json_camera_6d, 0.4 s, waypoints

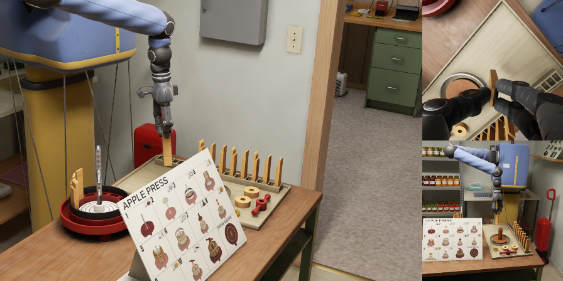R -152 -31 2025, 4 93 36, -27 -34 90, 3, tips 0 -12 176, 15 14 178, -15 12 178. Camera 948, 5 -93 -37
{"arm": {"position": [-0.152, -0.031, 2.025], "rotation": [-0.962, 0.137, -0.235, -0.269, -0.338, 0.902], "gripper": 0.003, "thumb": [0.000, -0.012, 0.176], "index": [0.015, 0.014, 0.178], "middle": [-0.015, 0.012, 0.178]}}

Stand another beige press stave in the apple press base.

{"arm": {"position": [-0.211, -0.009, 1.929], "rotation": [-0.932, -0.048, 0.359, 0.355, -0.317, 0.879], "gripper": 0.000, "thumb": [0.000, -0.002, 0.171], "index": [0.015, 0.006, 0.175], "middle": [-0.015, 0.004, 0.175]}}
